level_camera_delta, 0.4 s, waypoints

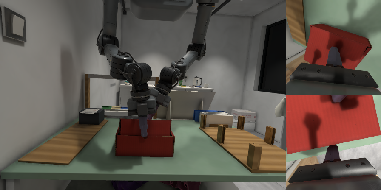R 13 198 513, 13 99 7, 99 -13 6, 0. L 35 180 633, -40 90 -16, 91 41 5, 0. Base. Camera 1100, 1 12 99, 100 -4 0

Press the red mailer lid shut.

R436472474501503506540 L501503483500500500501 B500500500
